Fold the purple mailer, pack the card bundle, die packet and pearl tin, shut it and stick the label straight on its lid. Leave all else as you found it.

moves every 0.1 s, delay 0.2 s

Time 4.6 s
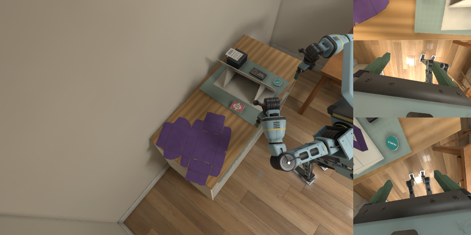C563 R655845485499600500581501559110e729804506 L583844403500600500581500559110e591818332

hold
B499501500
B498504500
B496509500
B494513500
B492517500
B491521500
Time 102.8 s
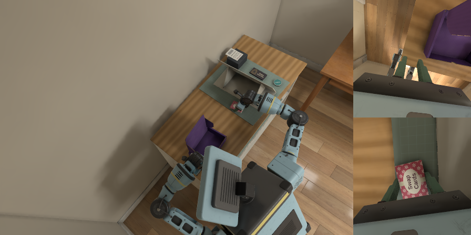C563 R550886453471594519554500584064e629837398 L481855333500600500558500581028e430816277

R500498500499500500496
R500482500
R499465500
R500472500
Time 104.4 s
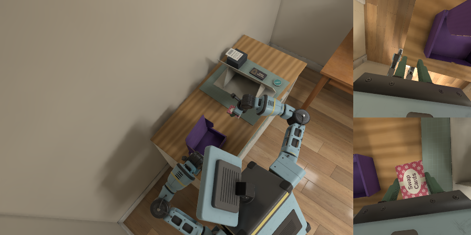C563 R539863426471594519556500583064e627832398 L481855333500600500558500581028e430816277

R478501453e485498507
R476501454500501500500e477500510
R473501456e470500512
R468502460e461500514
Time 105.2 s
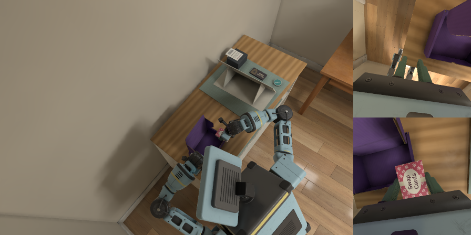C563 R515863388472594520558500581064e600830406 L481855333500600500558500581028e430816277

R473530503
R486542506
R496547503e503520499
R501537501
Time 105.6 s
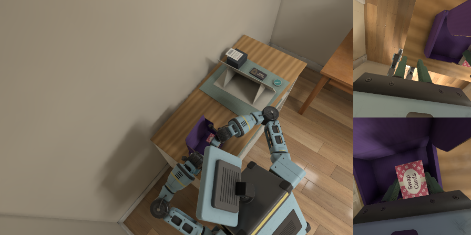C563 R503876385472594519558500581064e588837406 L481855333500600500558500581028e430816277

R501523500500500500510
R500511500 L500500500
hold
R501500500
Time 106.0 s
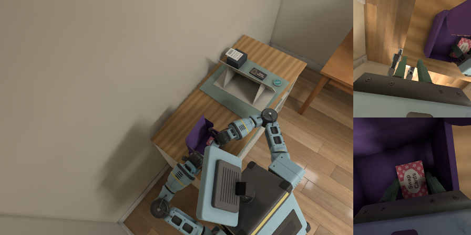C563 R503887386472594519558501581074e589842406 L481855333500600500558500581028e430816277

hold
hold
hold
R500478500
R502456499
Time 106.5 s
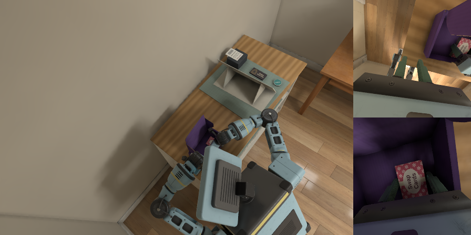C563 R503887386472594519558500581074e589842406 L481855333500600500558500581028e430816277

R504448496
R509453496e503476501
R523468502e519481499
R536484511
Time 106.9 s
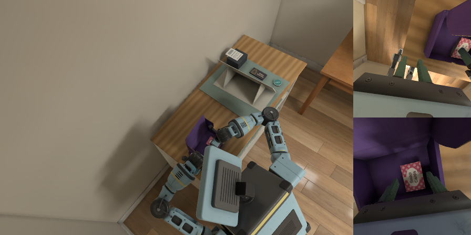C563 R505870385472594519558501581074e589832406 L481855333500600500558500581028e430816277

R540493522
R537495529
R530485529
R522477522
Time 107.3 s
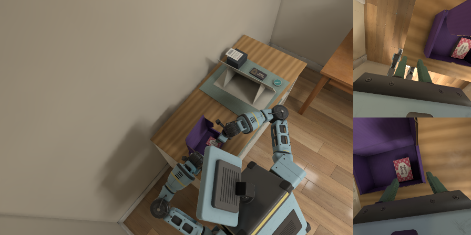C563 R519862392472594519558501581074e608831405 L481855333500600500558500581028e430816277

R512483511
hold
R500500501
hold
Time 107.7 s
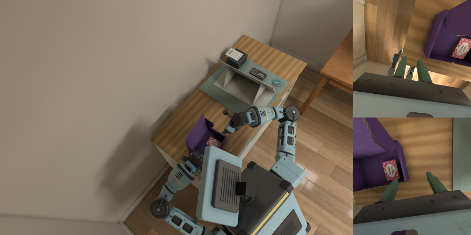C563 R527855400472594519558501582074e614829403 L481855333500600500558500581028e430816277

R500500500
R500496500e499500500 L500495500e501501501
R500488500501500500500e496500501 L500488500e501501503
R500481500e494498501 L500482500e502497503
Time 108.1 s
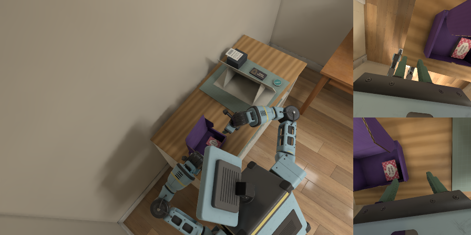C563 R527855400472594519558500581074e614829403 L481855333500600500558500581028e431816277

R500476499e493495501 L500477500501500501500e503492503
R499477500500500501500e495491500 L500477500e504489501
R500482500e497490499 L500482499e503489500
R500483500e497489499 L500483500e502488500
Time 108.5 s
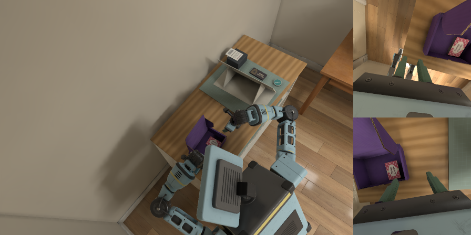C563 R527846400472594520558500581074e611826403 L481846333499600501559500581028e432813279

R500484500e497489499 L500484500e503487500
R500484500e497490499 L500485500e502488500
R500485500e497490498 L500485500e502489499
R500481500e497487498 L500481500e503486499
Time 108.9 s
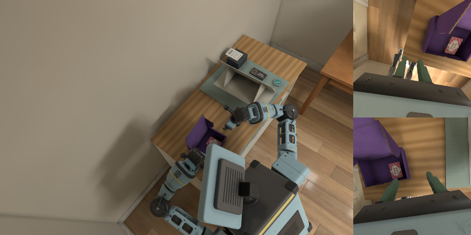C563 R527838400471594520558500581074e610822403 L481838333499600501558500581028e433807278

R500481500e498485498 L500481500e504485499
R500483500e498487497 L501484500e504487499
R500483500e497487496 L501483500e504487498
R499486500e499487495 L500485500e504488497
